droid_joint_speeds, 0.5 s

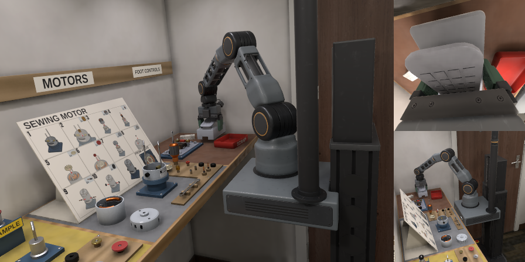R joints 40 30 95 0 55 49, 434 -309 917, 1 0 -100, -100 -3 -1, 83. Torso joints 452. Base. Camera -159 949 1230, 46 -86 -23, -89 -45 -10

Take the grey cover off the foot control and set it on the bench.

[0.00, 0.02, 0.00, 0.00, -0.01, 0.00, 0.22, 0.000, 0.000, 0.000, 0.000]
